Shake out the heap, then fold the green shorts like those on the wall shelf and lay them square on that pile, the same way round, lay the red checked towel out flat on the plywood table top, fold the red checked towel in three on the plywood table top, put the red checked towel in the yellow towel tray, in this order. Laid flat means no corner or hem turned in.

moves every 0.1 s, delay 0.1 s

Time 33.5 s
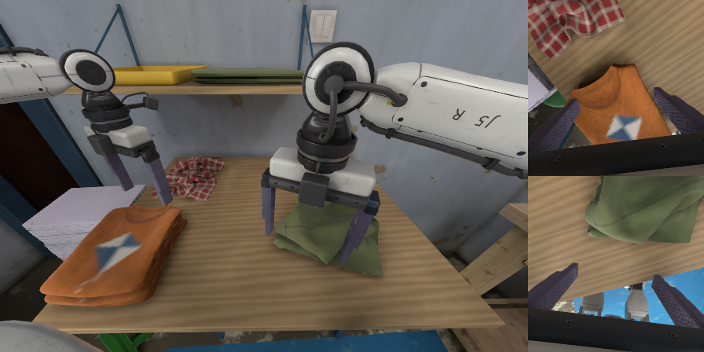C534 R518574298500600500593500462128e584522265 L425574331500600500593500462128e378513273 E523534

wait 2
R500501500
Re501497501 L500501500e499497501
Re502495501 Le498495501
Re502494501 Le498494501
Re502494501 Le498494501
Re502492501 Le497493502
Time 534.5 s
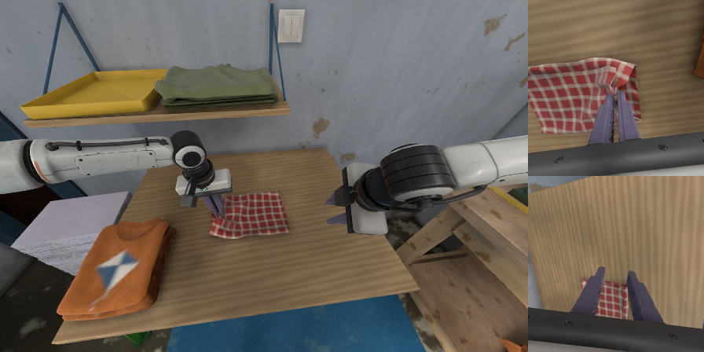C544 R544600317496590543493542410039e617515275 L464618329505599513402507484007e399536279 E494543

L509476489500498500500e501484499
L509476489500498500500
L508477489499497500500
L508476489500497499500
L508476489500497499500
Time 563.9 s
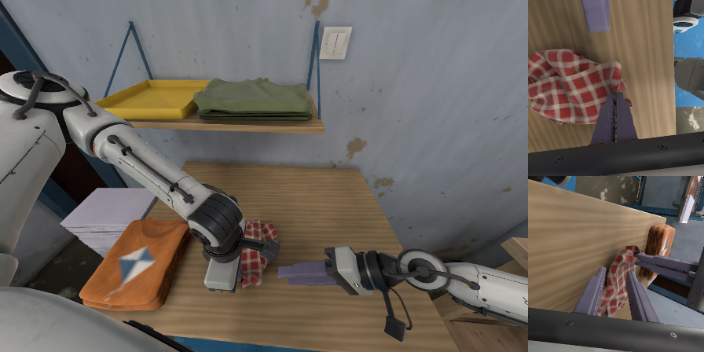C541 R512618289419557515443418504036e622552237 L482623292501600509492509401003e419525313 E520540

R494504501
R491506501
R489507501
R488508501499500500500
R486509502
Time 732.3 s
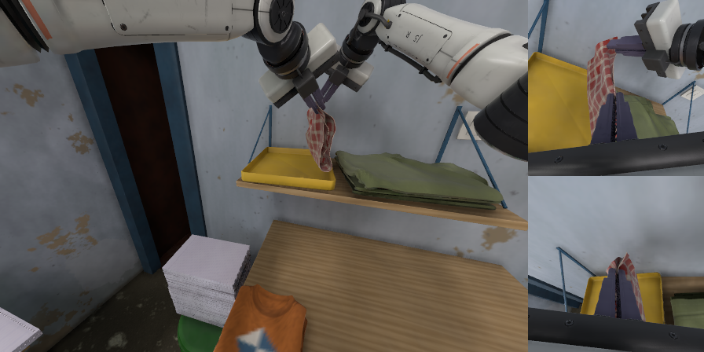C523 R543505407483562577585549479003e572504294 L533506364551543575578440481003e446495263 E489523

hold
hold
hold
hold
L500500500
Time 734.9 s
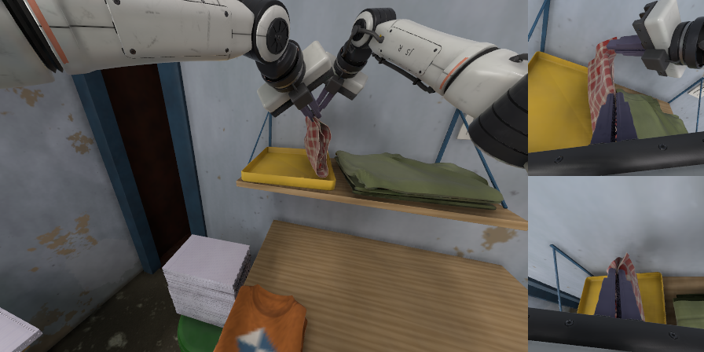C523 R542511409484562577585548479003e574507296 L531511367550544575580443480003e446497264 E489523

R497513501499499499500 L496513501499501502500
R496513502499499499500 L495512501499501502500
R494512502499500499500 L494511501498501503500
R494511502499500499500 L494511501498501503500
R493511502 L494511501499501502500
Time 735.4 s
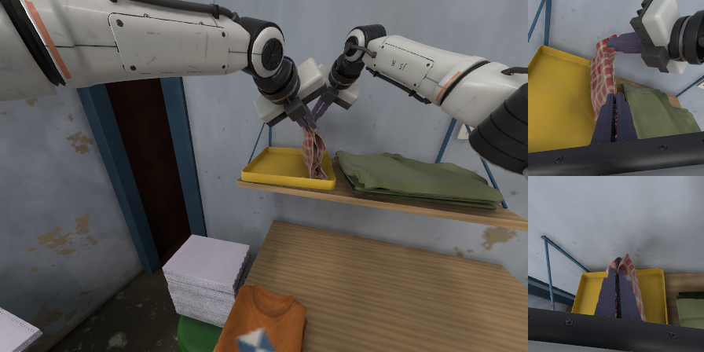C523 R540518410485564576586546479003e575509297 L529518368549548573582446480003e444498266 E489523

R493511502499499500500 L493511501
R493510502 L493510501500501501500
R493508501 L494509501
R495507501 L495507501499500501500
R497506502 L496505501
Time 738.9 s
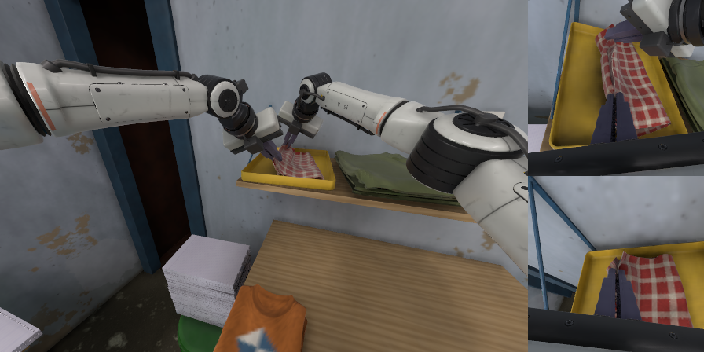C523 R519542415485569571588542478003e562518303 L508542373544561566589459478003e430507271 E489523

R492508502 L492509502498501503500
R493507502 L493507502
R495506502499500500500 L495506501499500502500
R496505502 L495505501
R496504501 L496504501
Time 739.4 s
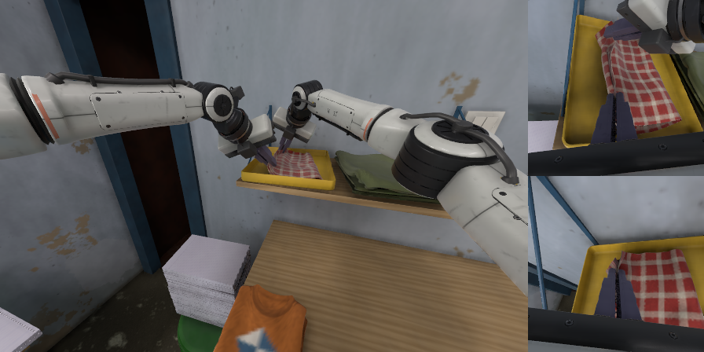C523 R515546416485570570589541479003e556520304 L505546374543564564590462478003e429509272 E489523

R499503501
R500501501
hold
hold
hold
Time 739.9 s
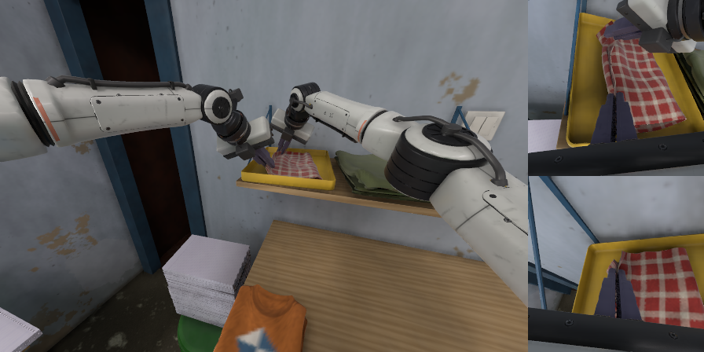C523 R514547416484570569589541478003e555521304 L503547374542565564590463478003e429509272 E489523

L500501500e501497498
R500501500500500499500 L500502500
R499503500 L500503499
R499505501 L499504500
R499505501500500499500 L499504501
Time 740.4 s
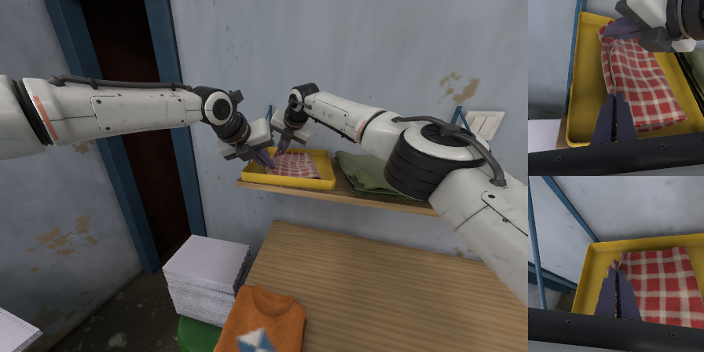C523 R514548416485570569589540478003e555521304 L503548374542565564590463478003e429509272 E489523

R500505501 L500505500499501500500
R499505500 L499505500
R499505501500500499500 L499505500
R500504501
R500503500 L500504499499500501500
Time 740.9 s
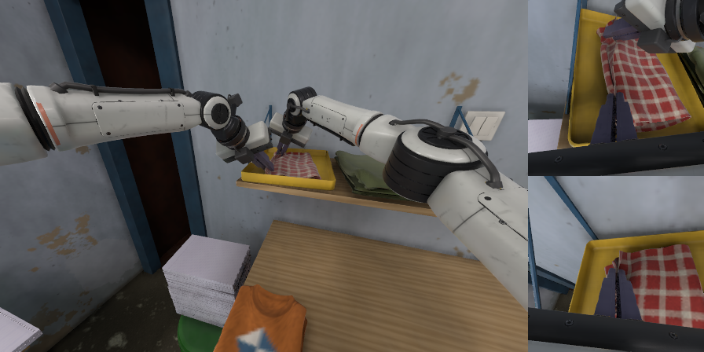C523 R513550416486571569590539478003e554522304 L503550374543565563590462478003e428510272 E489523

hold
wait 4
R500501501500500500507 L502502499499500500507
hold
hold
hold
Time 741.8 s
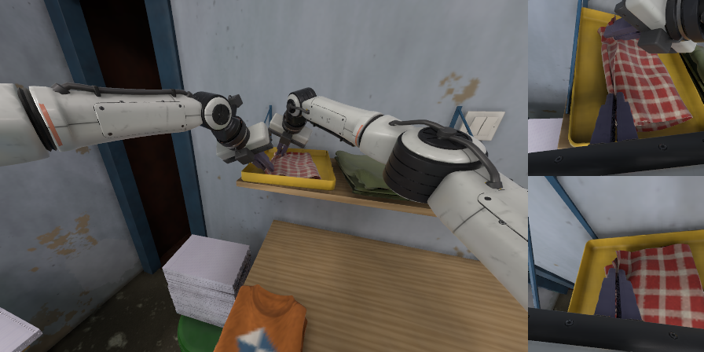C523 R513550416486571569590539478003e555522304 L503550374542565563590462478011e429510273 E489523

hold
hold
L500500500
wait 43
R500501500500500500506 L499500501500500500506
R498501501 L498500501
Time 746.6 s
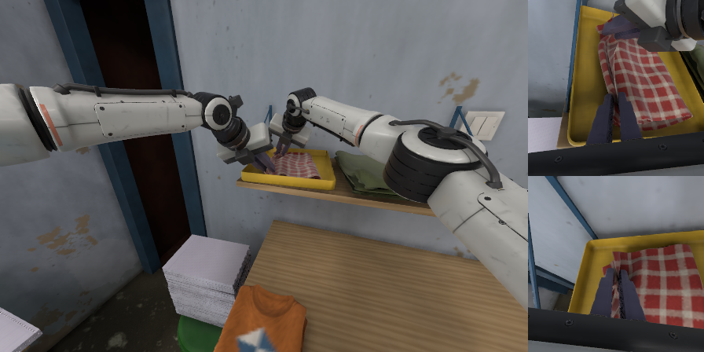C523 R513550416486570570590539478010e555522304 L503550374542566562590463478010e429510273 E489523

R497501501500500500512 L497500501500500500512
R496501501 L496500501
R496501502 L495501502
R497502502 L496501502
hold
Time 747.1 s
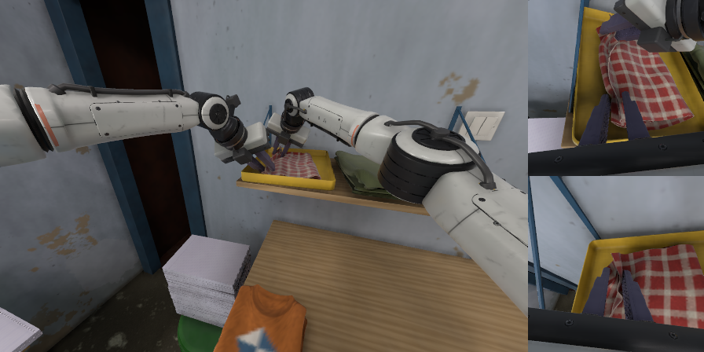C523 R512550417486570570590539479022e552522304 L502550374543565563590462478022e427510273 E489523

L499501501
hold
L499501501
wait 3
R498500500 L499499500
R498499499 L498497499
R497496497 L498494497501500500500
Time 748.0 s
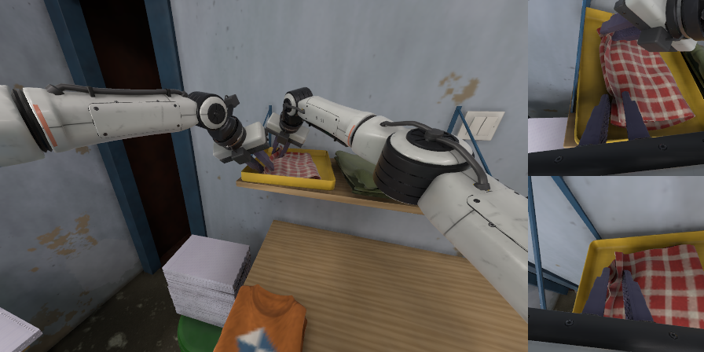C523 R511550417486570570590539478022e551522304 L501550374542566562590463478022e427510272 E489523

R498493496501501501500 L499491496
R498490495 L498490495501500500500
R498490494501500501500 L498490494
R498490493501500501500 L498490493501500499500
R499490493 L499490492
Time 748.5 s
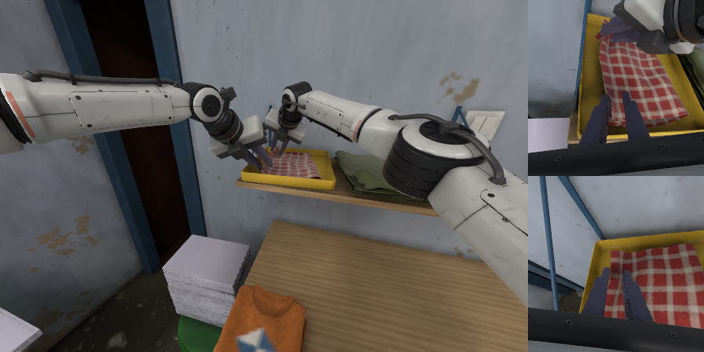C523 R510546414486569571589540478022e554520303 L500546372542565563590463478022e425508270 E489523

R499489493 L498490492501499499500
R498490493500500500500 L498490492e496489491
R498490493 L499491492501500499500
R499491493501500500500 L499491492501500499500
R499492494 L499492493
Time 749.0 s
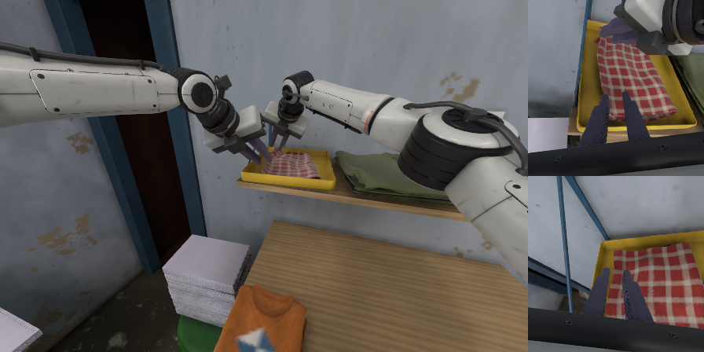C523 R509541410486569571589541478022e558516302 L499540368543562565590462478022e422503266 E489523

R500493495 L499493494
R500494496 L499494495
R499496497500501500500 L499496497501500499500
R499498498 L500498498
L500500499500500500500
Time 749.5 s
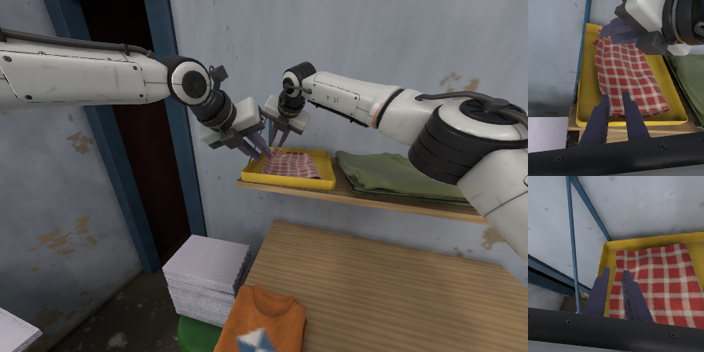C523 R509537408486568572589541478022e560514301 L498537365543561566589461478022e420501264 E489523

hold
hold
R502498498 L500499498499500500500
R504496496499499500500 L499498495498500501500
R507493494 L499496492497501502500
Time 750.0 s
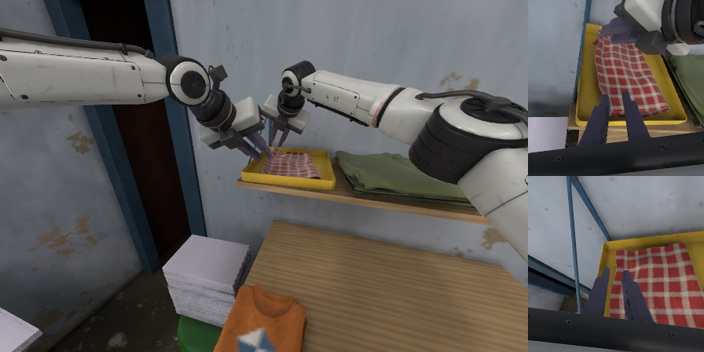C523 R509537407487568572589541478022e560513301 L498537364543562566589461478022e420501263 E489523

R509491493498499501503 L499495489495502502503
R510489491497499501500 L498494487494503502500
R511488489497498500500 L497494486493503502504
R512488488497498500500 L497494486493503503500
R513488488497499501500 L499495486493503503506
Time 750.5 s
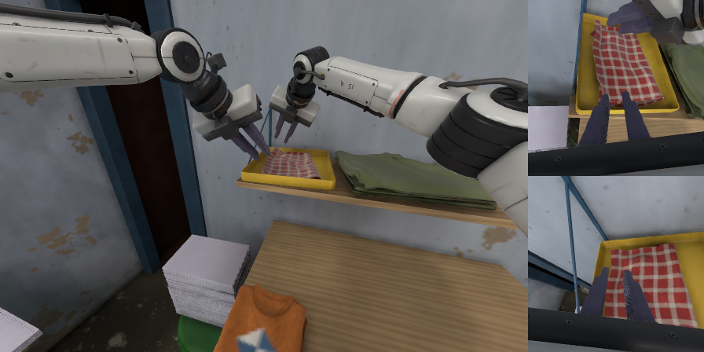C523 R514531403485571569589540478025e565511299 L497534358543569558590462478022e420500263 E489523

R514489488497499501500 L500496488493503503500
R514489487496498500504 L500496490493503503500
R514490486495498500500 L500497491493502503500
R514492485495498500500 L501498491492503503504
R514492485495498501500 L501497492493503503500
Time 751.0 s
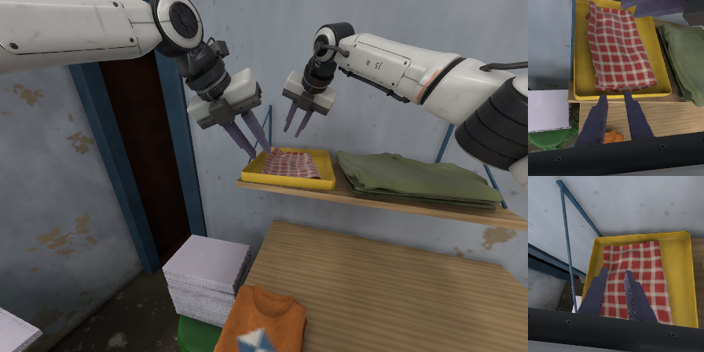C523 R522525396482575564589540479029e571508297 L497531352542578546591464478028e424500264 E489523

R514493485494498501505 L502498492493503503500
R514493485494498500500 L501497492493503503500
R513493486495498500500 L500498493493503502503
R512494487495498500500 L500498493494502502500
R510495489495498500500 L501498494494502502500
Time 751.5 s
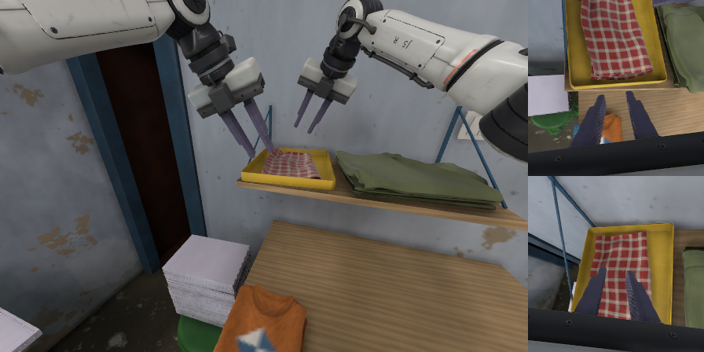C523 R529521388479581555590539478034e575505294 L498530347540586532591465478035e433501267 E489523

R508496491 L501498495496501502500
R505497494498499500500 L501499497498501501500
R503498497 L500499498
R500499499
hold
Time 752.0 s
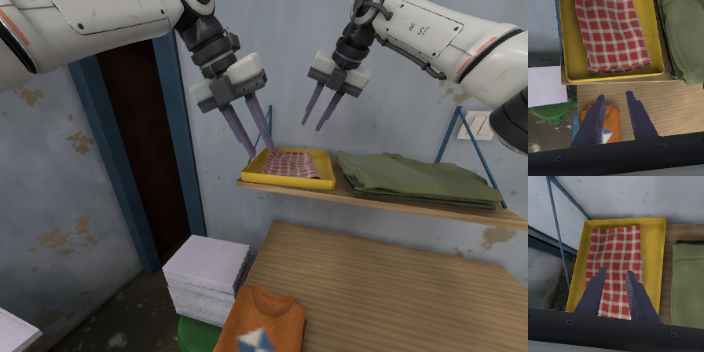C523 R533519384477583550590538479034e576504294 L498529345539588526591466478035e438501268 E489523

hold
R501500495500500500503 L497500498
R501501489500500500506e515497493 L493501495500501500504
R501501482 L489501492e485494494
R500501477499500500504 L487501490499502500509e483494493
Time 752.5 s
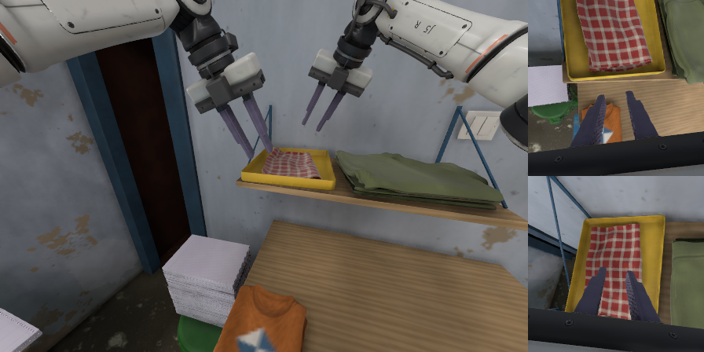C523 R533519382478583550590537479040e579503292 L496529344539588525591466477035e436501267 E489523

R501501473 L485501488499502500500
R501500471499500500504 L482502487499502501513
R501501468 L480503486499503501500
R501501466498499501503 L481502485499503500504
R501502466 L481503485499503500500
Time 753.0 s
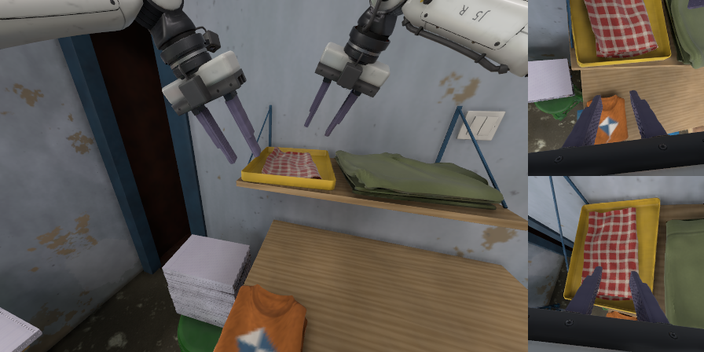C523 R534519367478584550590537478048e592503286 L488530337539589523591466474048e424499263 E489523

R501501467498500500504 L480503485498503500503
R501502467 L480504485498503500500
R501503467499499500503 L481505485499503501503
R501506467498499501500 L482507485499503501500e481501489
R502508467497499501503e515503488 L482508486499504500503e481502489
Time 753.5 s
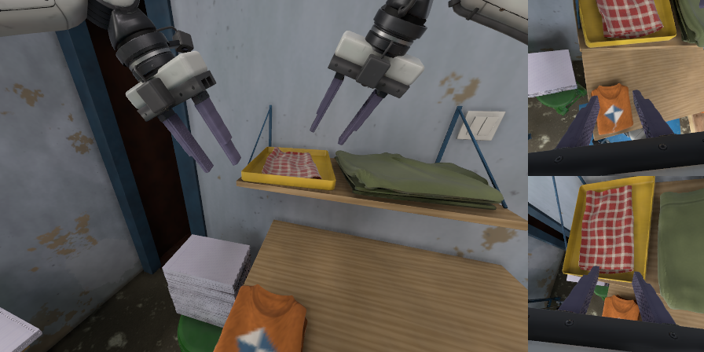C523 R535521348477584549590537478058e603505280 L477532329541589519589466470058e411500258 E489523

R501510468e515503488 L482509486499504500500
R500511468498499500503e514505490 L482509486499504501503
R501512468497499500500e513506491 L482509485498504501500
R502511469497499501503 L483510485498504501503
R501511470 L483510486499504500500
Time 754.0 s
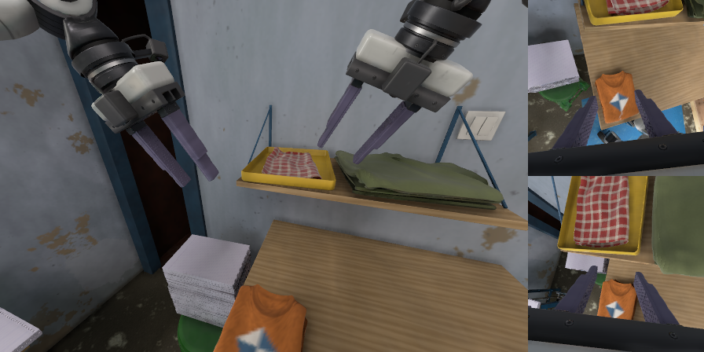C523 R536526331476586546590537478064e611508274 L468537321541590515587466464064e400502253 E489523

R501511470498499500500 L483509487499503500500
R501509473497499500500 L485508488499503501500
R501508477497499500503 L488507489499503501500
R501507483 L490506492
R500505488 L492504494500502500503
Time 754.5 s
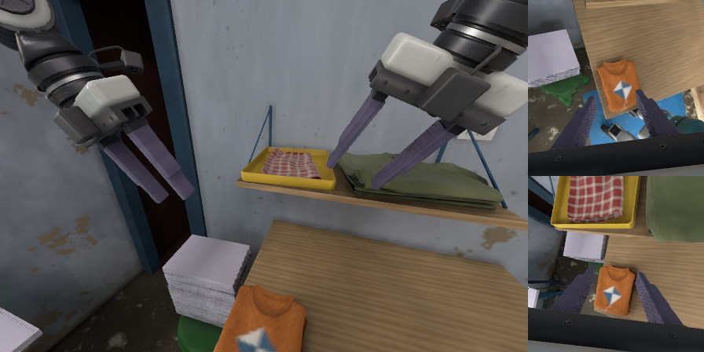C523 R536531316474587543590537478070e616511270 L459541314541590511585466459067e392506248 E489523

R500503493 L496502497
hold
R500500500
hold
hold
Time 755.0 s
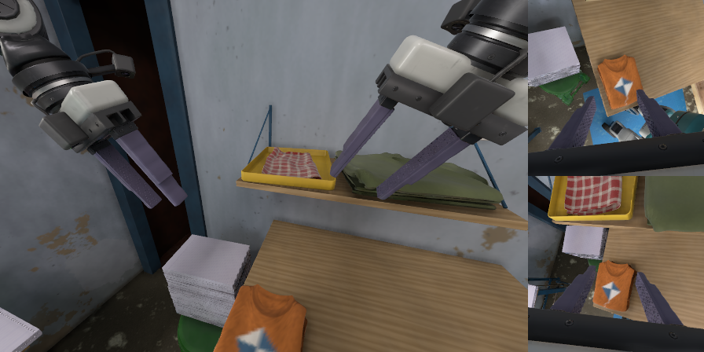C523 R537533312474587542590537478070e617512269 L457543312542590510584466458070e390507247 E489523

hold
hold
hold
hold
hold
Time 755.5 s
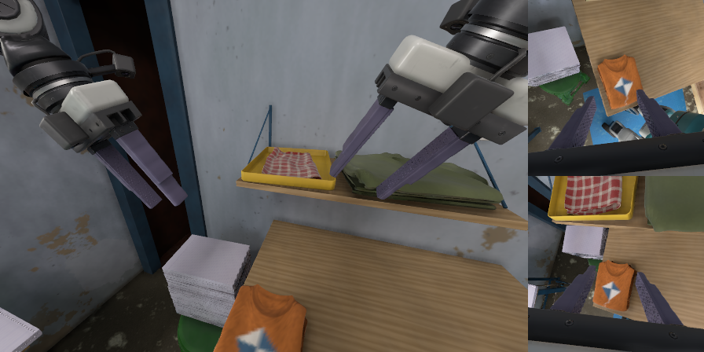C523 R537533312474587542590537478070e617512269 L457543312542590510584466458070e390507247 E489523

hold
hold
hold
hold
hold
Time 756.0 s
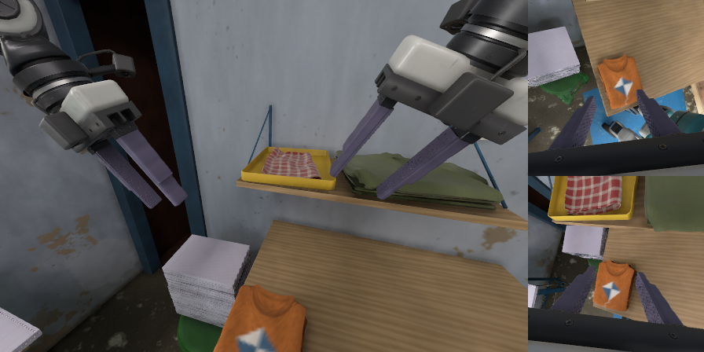C523 R537533312474587542590537478070e617512269 L457543312542590510584466458070e390507247 E489523

done
